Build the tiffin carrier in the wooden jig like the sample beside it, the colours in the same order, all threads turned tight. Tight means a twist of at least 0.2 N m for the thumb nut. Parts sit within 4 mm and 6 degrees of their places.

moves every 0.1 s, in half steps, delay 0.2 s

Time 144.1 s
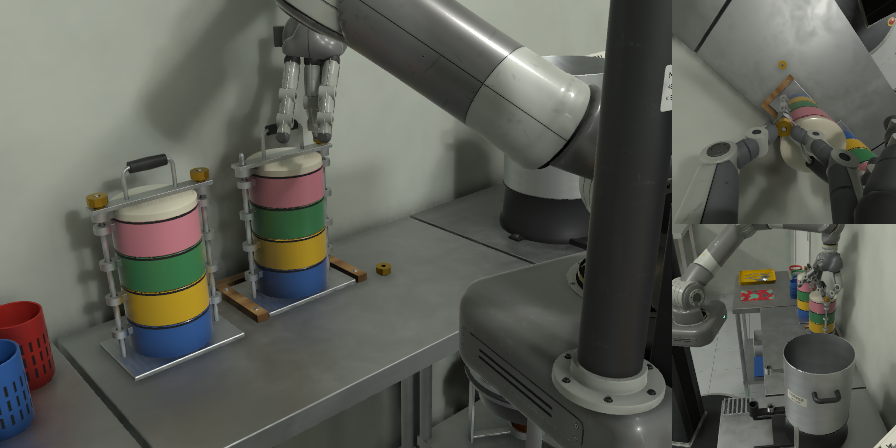C522 R489570537500600499493499400015t500480676i530624657m500518678r470625657e497507439

R500500500500388500500
R500498500500388500500
R500498500502388501500m500501500e544462512
R500504500499388502500
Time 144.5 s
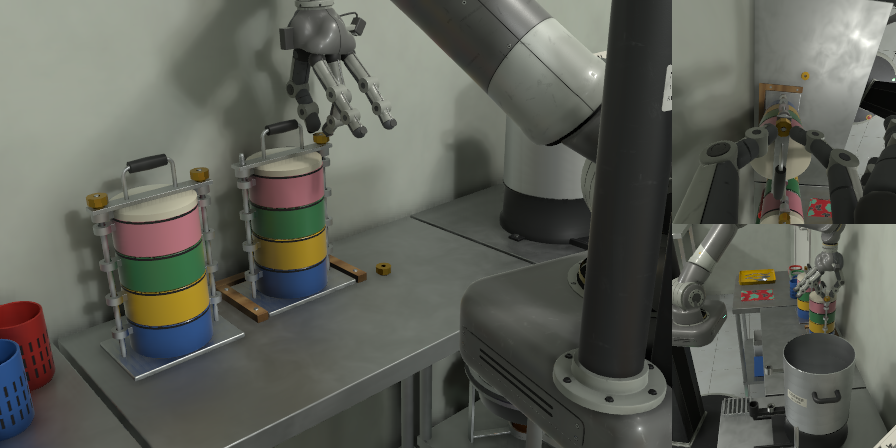C522 R490570537501600499572499431015t500479676i530624657m500518678r470625657e509494441

R500512500499404502500
R501512503500484500500
R501510498500572500500
R499510497501610498500
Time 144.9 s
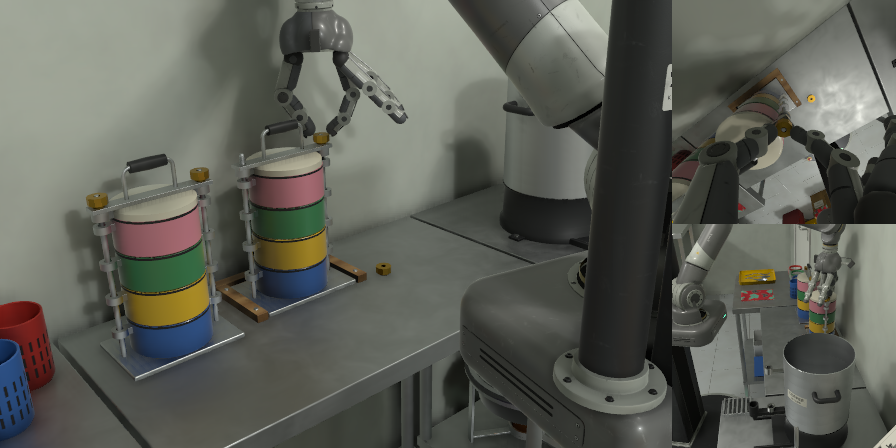C522 R490571538500600499600500507016t500479676i530624657m500519678r470625657e518487445

R500508500501616498500e443546479
R500506500500618500500t500501500e441552483
R500506500500618500500
R500506500500618500500m500498500
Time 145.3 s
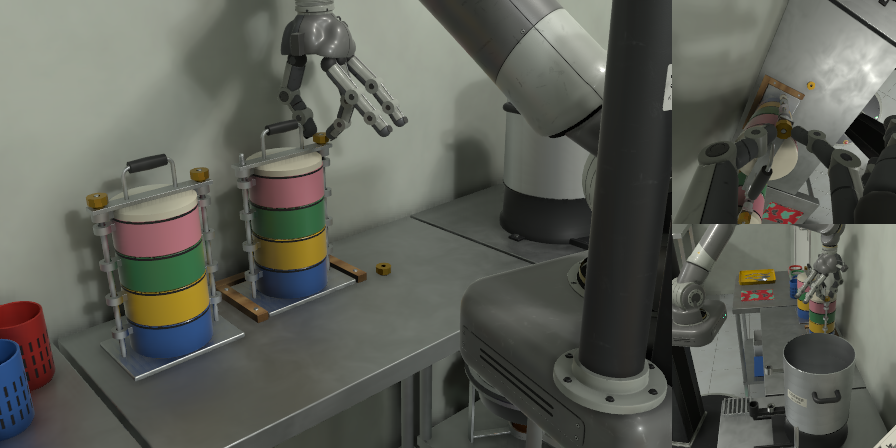C522 R490572537500600500582500443018t500478676i530624657m500520678r470625657e510493441

R500504500498616499500
R500500500498616499500m500497500
R499496502500600500500t500502499
R497490501500520500500m500496500
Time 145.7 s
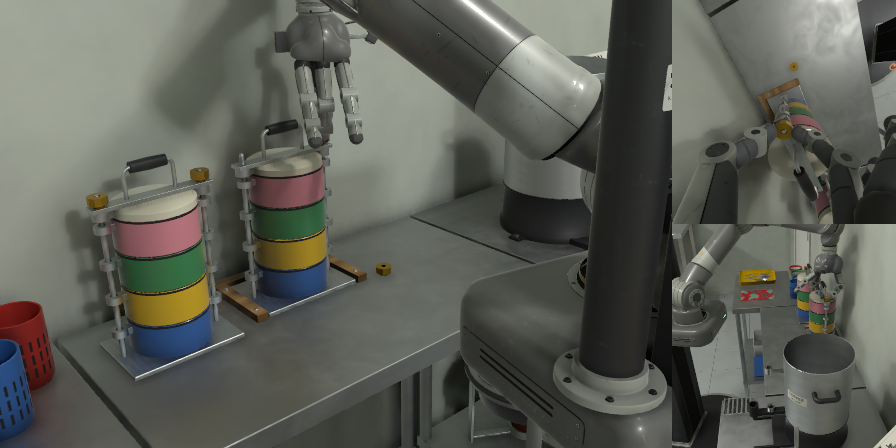C522 R490572537500600500508500400019t500478676i530624657m500520678r470625657e499505439

R498486499500442500500t500503499
R502488501500442500500t500501500m500496499
Rm500500499
Rm500502500
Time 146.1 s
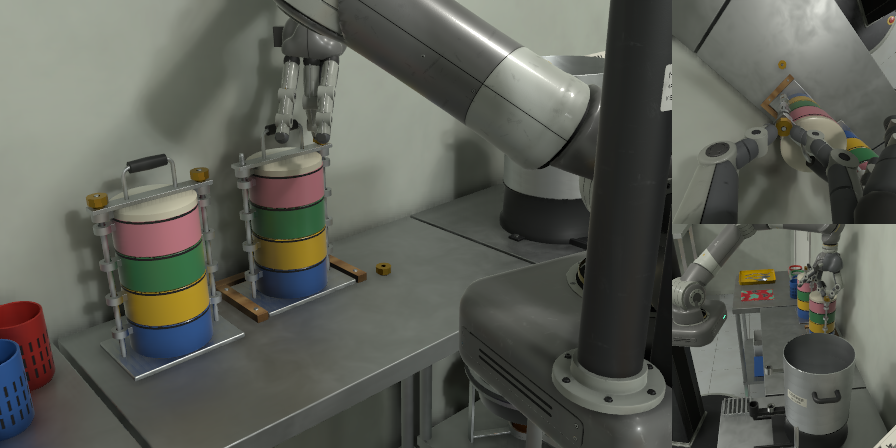C522 R489570537500600500490500400015t500479675i530624657m500518679r470625657e497507439

Rt500499500
R501498498500492500500
R501500498500452500500
R501500498500408500500
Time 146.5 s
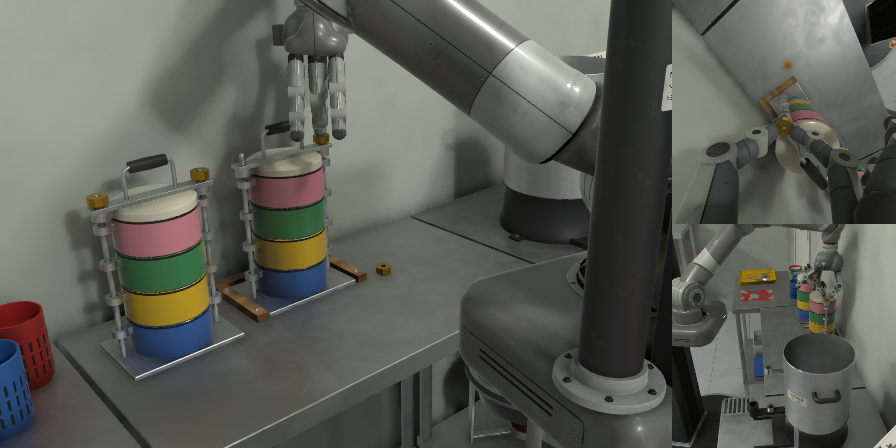C522 R489569537500600500500500400015t500480676i530624657m500518678r470625657e498505439

R503498499500390500500
R503500499500388500500
R500500500499388502500
R500500500499388502500
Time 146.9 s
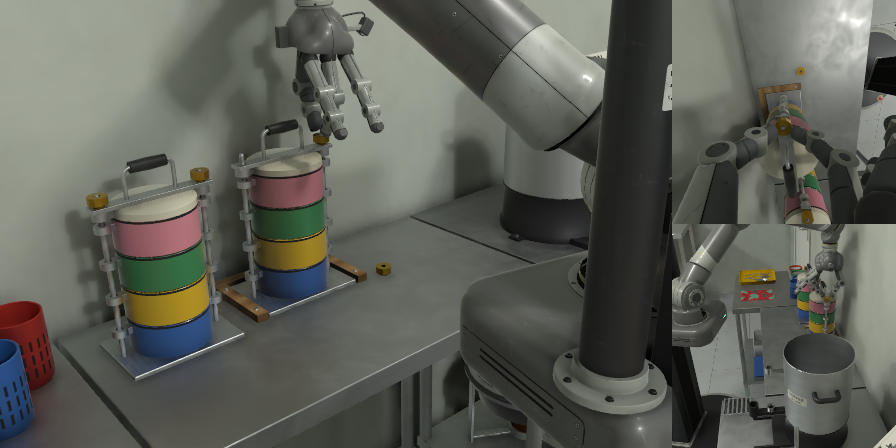C522 R490569537501600500556499417016t500479676i530624657m500519678r470625657e506497440

R502506501500386500500
R500512500502404501500
R498512499502486501500
R501508498500572500500e464524488
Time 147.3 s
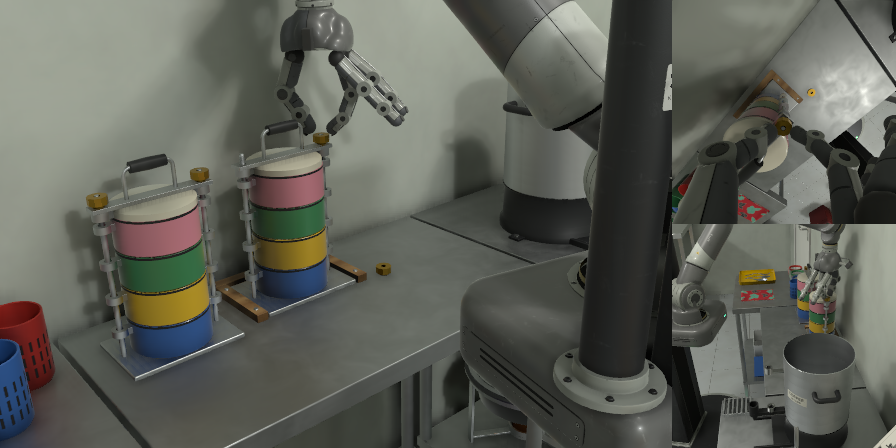C522 R490570537501600500600499490016t500479676i530624657m500519678r470625657e517487444

R498508499500610500500e446540483
R499506502500616500500e444544482
R500506500500616500500
R500506500498618499500t500501501
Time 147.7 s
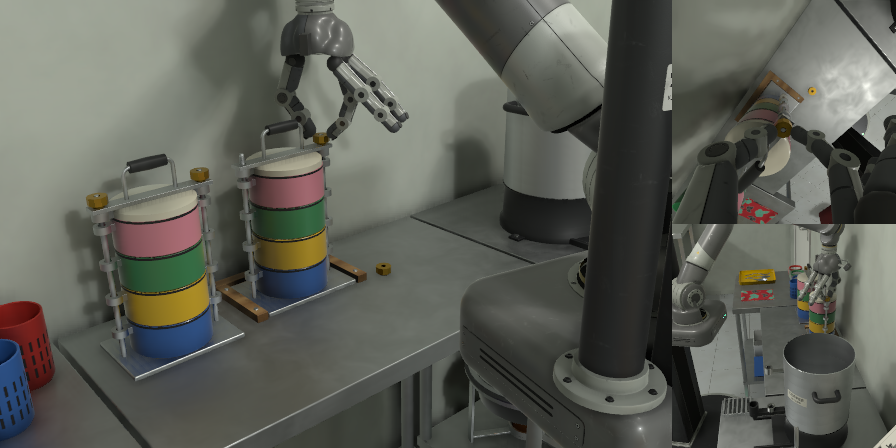C522 R490571537500600500592500462018t500479675i530624657m500520678r470625657e513490442

R500504500498618499500m500498500
R500504500501616498500m500498499
R500502500501616498500
R500496500498602499500t500502500m500497499
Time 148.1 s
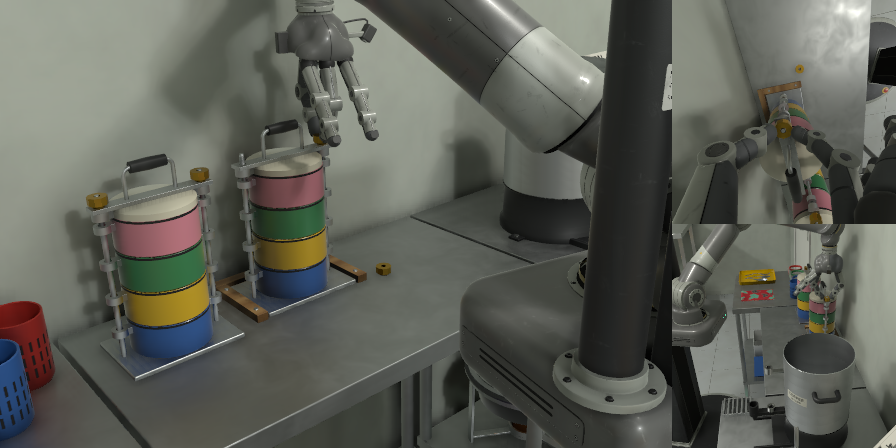C522 R489572537500600500529500404019t500478676i530624657m500520679r470625657e502501439

R500490500498520499500
R503486499500432500500
R503490499499394502500
R502498501499388502500t500500499m500501500
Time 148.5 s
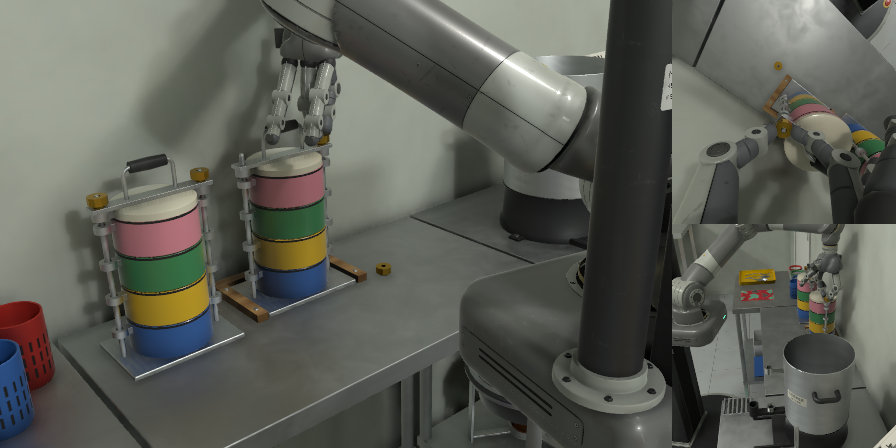C522 R489571537501600500474500403017t500479677i530624657m500519678r470625657e495510439

R499502502500386500500
R500500500500386500500
R500498500500388500500
R500498500500388500500
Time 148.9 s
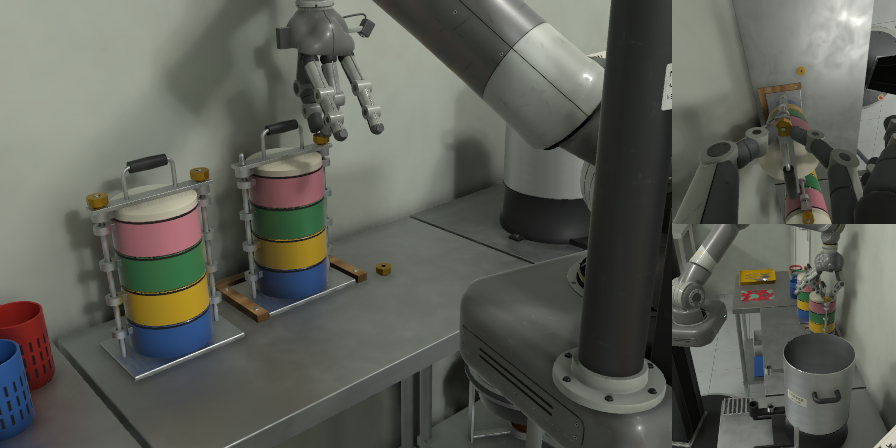C522 R490570537500600499556499417015t500480676i530624657m500518678r470625657e506496440

R500504500502388501500
R500510500501404503500
R500512500500484500500
R500510500500572500500e464524488
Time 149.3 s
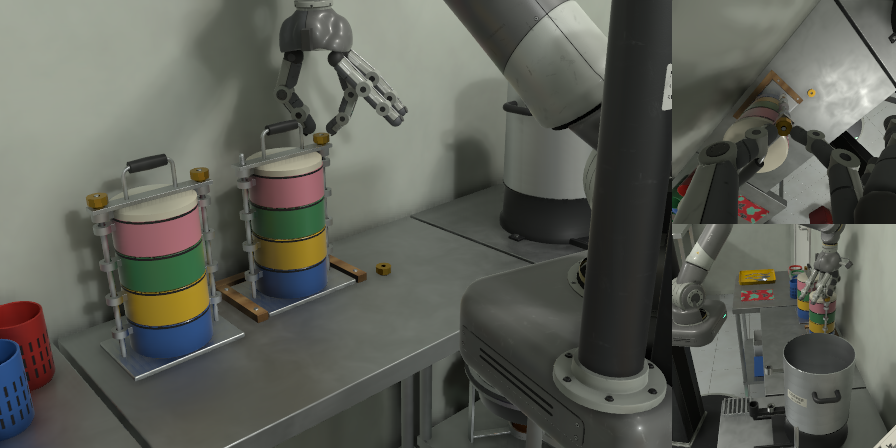C522 R490570537500600500600500490016t500479676i530624657m500519678r470625657e517487444

R498508499500610500500e447538481
R500506500500616500500t500500501
R500506500500618500500
R500506500498618499500
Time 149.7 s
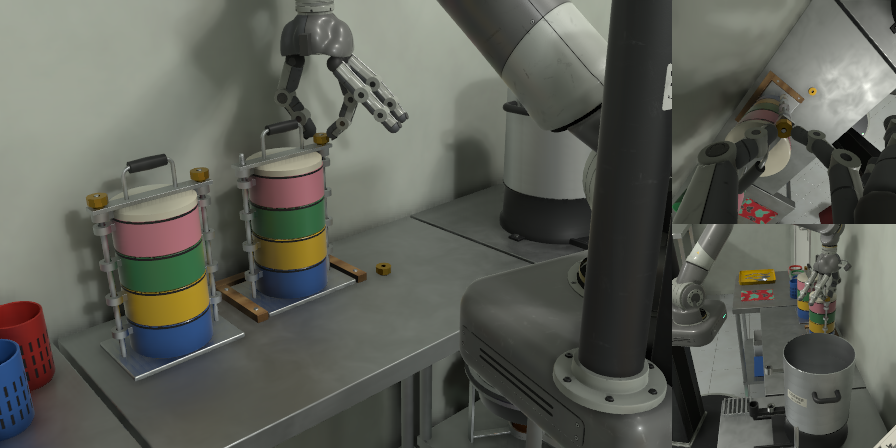C522 R489571537500600500593500462017t500479675i530624657m500520678r470625657e513490442

R500506500498618499500m500498500
R500506500499616497500
R498500499501616498500
R500496500500600500500
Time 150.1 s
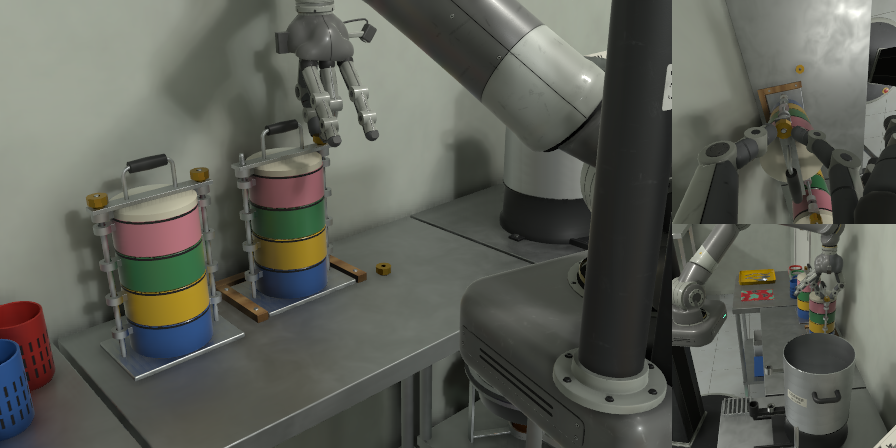C522 R490572537500600500529500404018t500478676i530624657m500520678r470625657e502500439

R500490500500518500500t500502499m500497500
R500486500500432500500
R501490498499394502500
R502498501500386500500m500501500
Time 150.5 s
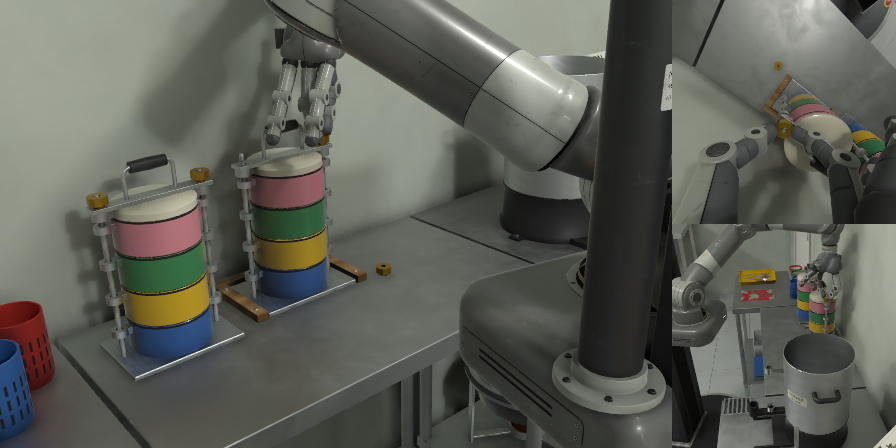C522 R489571537501600500474500403018t500478676i530624657m500519678r470625657e496509439

R502502501500386500500m500501500
R500500500500388500500
R500498500500388500500
R500498500500388500500
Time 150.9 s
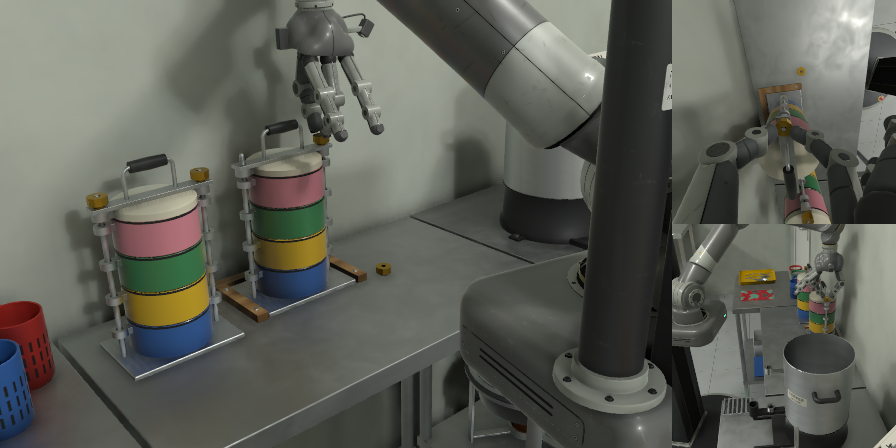C522 R490570537500600500556500417015t500479676i530624657m500518678r470625657e507496440

R500504500500388500500
R500510500500404500500
R500512500500484500500
R500512500500572500500e466524487
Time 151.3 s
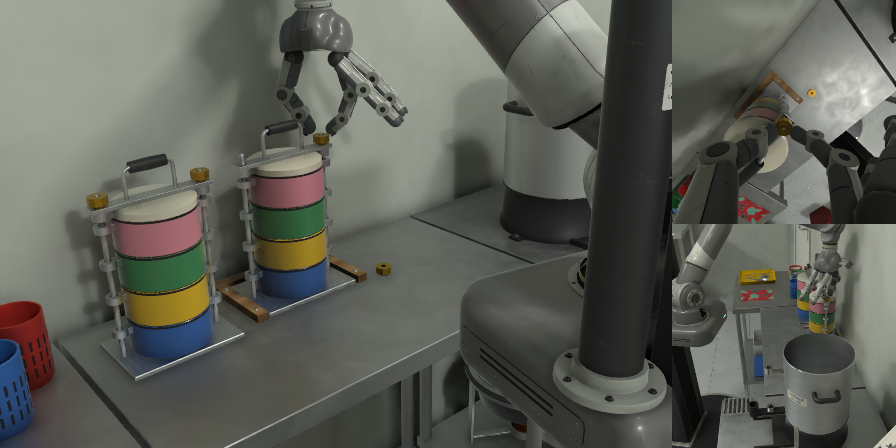C522 R490570537501600500599499490015t500479676i530624657m500518678r470625657e518487444

R498510499500610500500t500499500m500501500e449536480
R500508500500616500500e447542481
R500508500500618500500t500499501
R500506500500618500500
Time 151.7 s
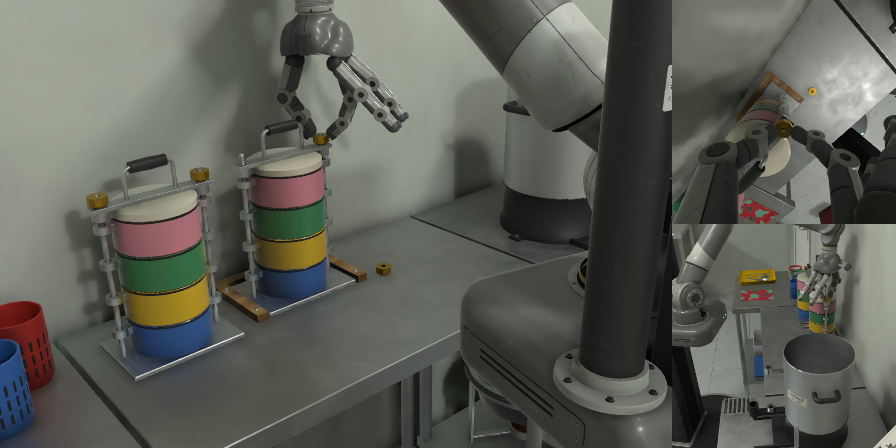C522 R489571537500600500593500462016t500480675i530624657m500519678r470625657e514490443

R500506500500616500500
R500504500498616499500m500498500
R500500500498616499500t500502500
R499496502500602500500m500497500
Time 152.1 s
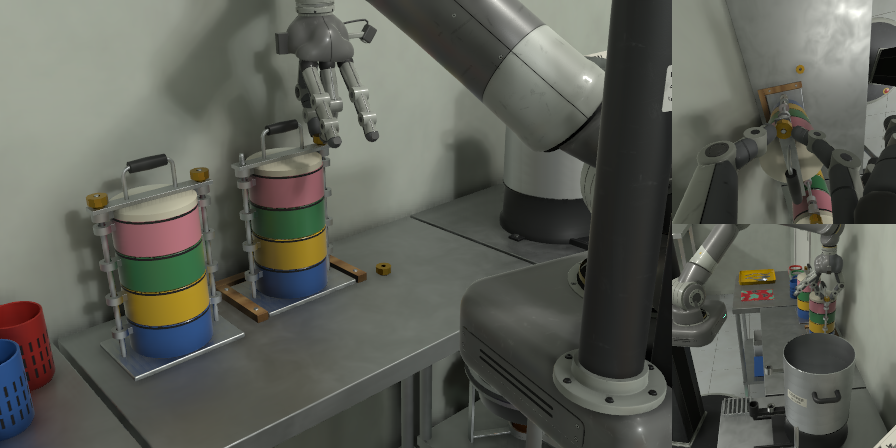C522 R490572537500600500530500405020t500477676i530624657m500520678r470625657e503500439

R498490499500520500500t500503499m500497499
R498486499500432500500t500503499m500496499
R502490501500394500500t500503499
R502498501500386500500t500501500m500499500
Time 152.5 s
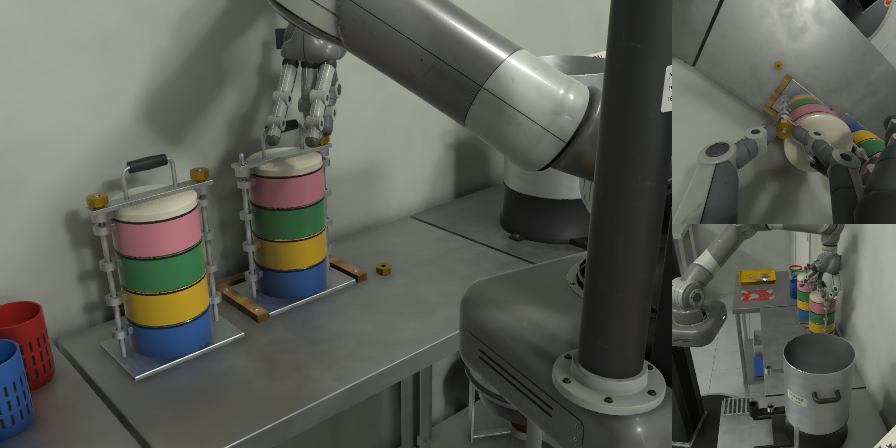C522 R489571537500600500474500403019t500478676i530624657m500520679r470625657e496508439

R500500500500386500500m500501500
R500498500500388500500t500499500
R500498500500388500500
R500500500500388500500
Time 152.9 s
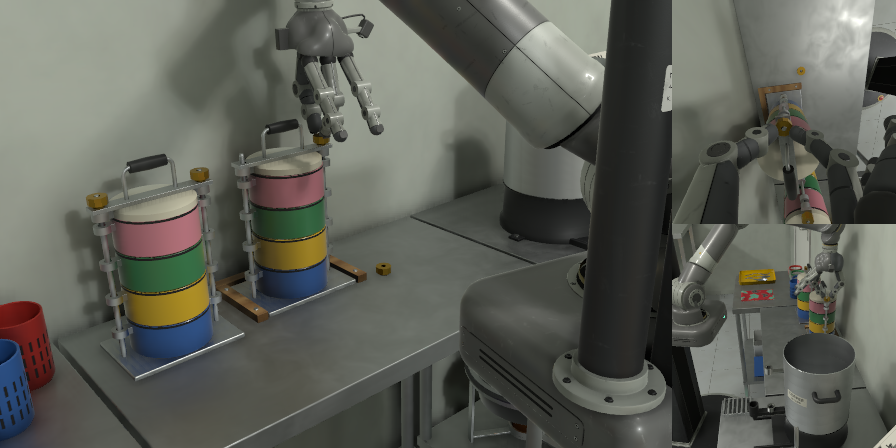C522 R490570537500600500556500417014t500480676i530624657m500518678r470625657e507495440

R502506501500388500500
R502510501499402502500
R500512500499482502500
R498510499500566500500e467520485
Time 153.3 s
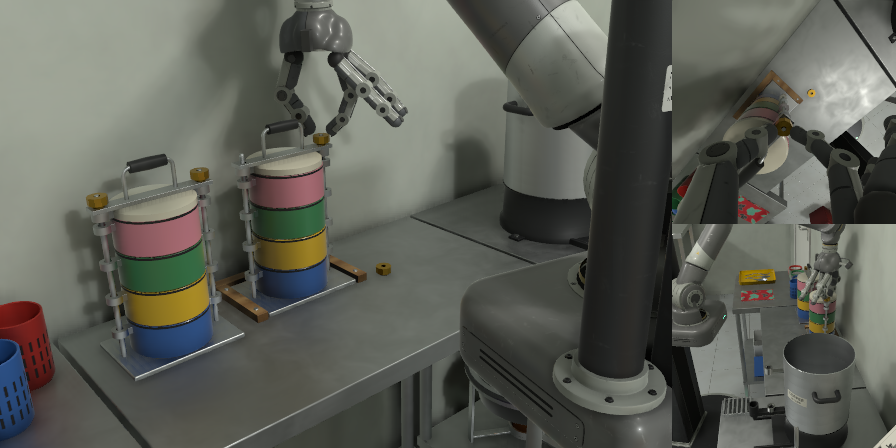C522 R490570537501600500599499490016t500479676i530624657m500518678r470625657e518487444

R498508499501602498500e450532478
R500506500501610498500e449536480
R500502500500610500500
R500496500500594500500t500501500
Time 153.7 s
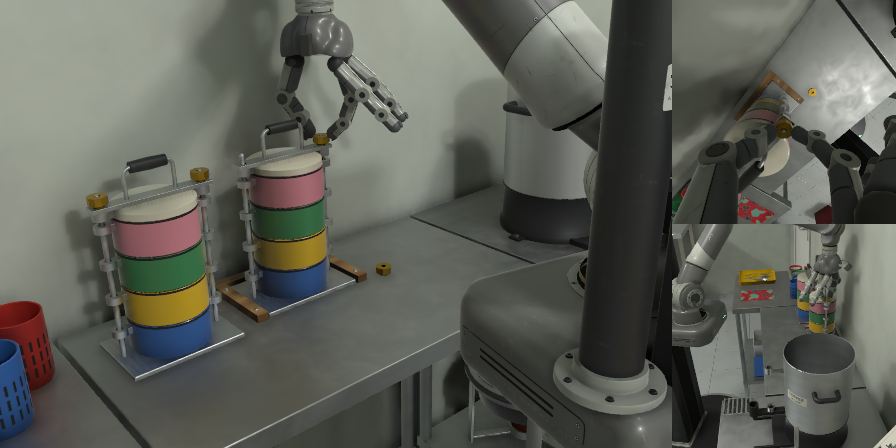C522 R490572537500600500594500466018t500479676i530624657m500520678r470625657e515489443

R499490502500516500500m500498500
R500486500500440500500t500502500
R502488501500442500500m500497500
R500496500500478500500m500499500
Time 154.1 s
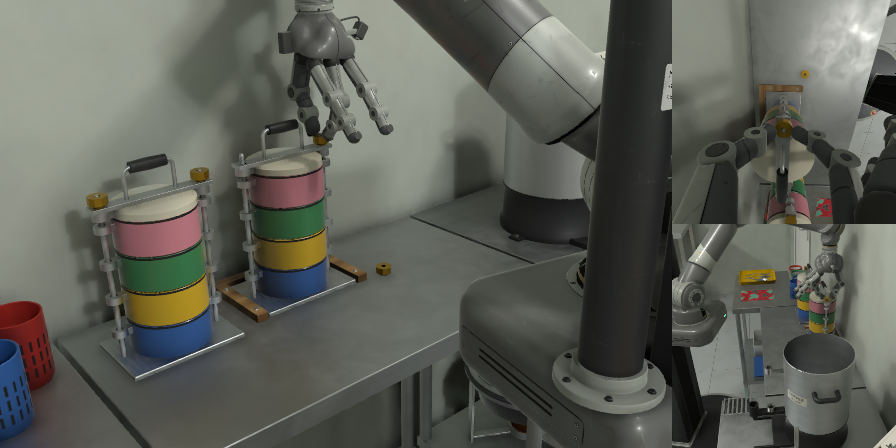C522 R489571537500600500565500424019t500478676i530624657m500520678r470625657e509494441

hold
Rm500501500
R502498501t500496500m500504500
R500494500t500488500m500512500
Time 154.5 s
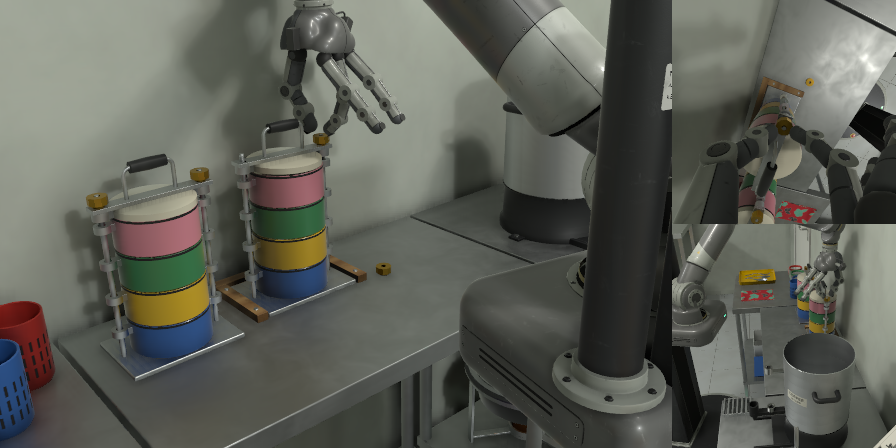C522 R489570537500600500582500443015t500480676i530624657m500518678r470625657e512491442

R500486500t500488500m500512500
R507470499500502500500
R517462498500504500500
R549482497500510500500
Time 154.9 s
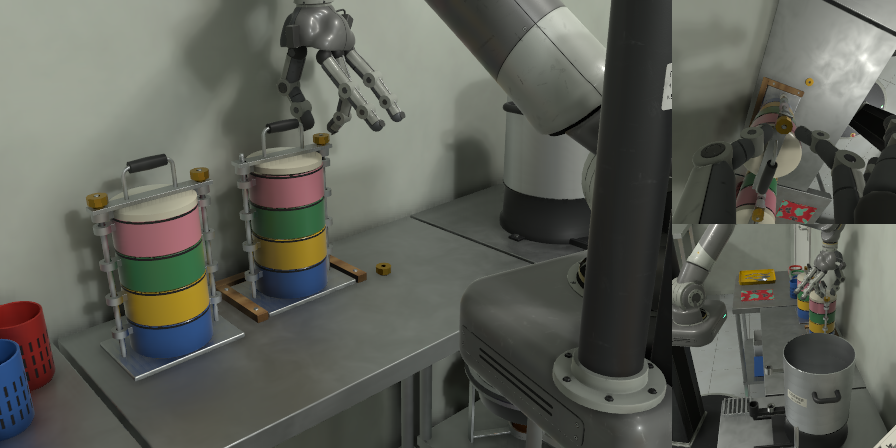C522 R489568537500600500582500443033t500471676i530624657m500527678r470625657e513490442

R582514494500518500500
R586548491499520502500
R573574491500520500500
R548594494501516498500
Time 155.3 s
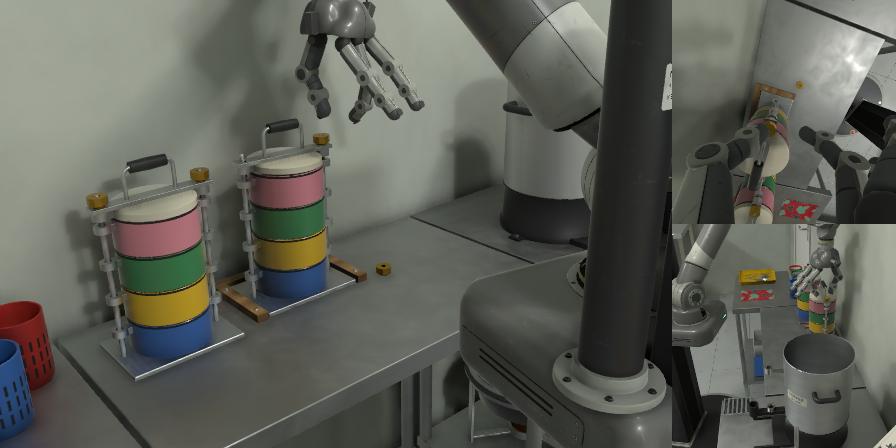C522 R500565537500600500577500436040t500467676i530624657m500531678r470625657e517486440

R530604495499510497500
R519608499
R512612499
R507610499
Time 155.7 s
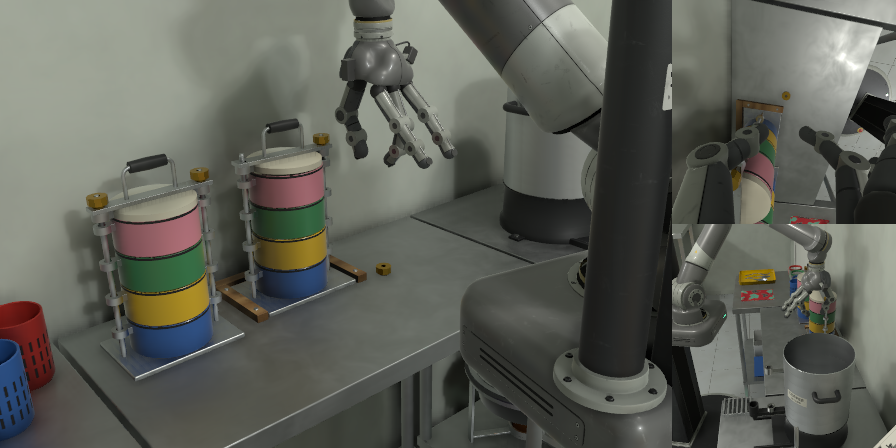C522 R512585535500600500569500428040t500467676i530624657m500531678r470625657e514489440

R505608498502500501500
R503598499e465546522
R500584500e469542520
R500562500
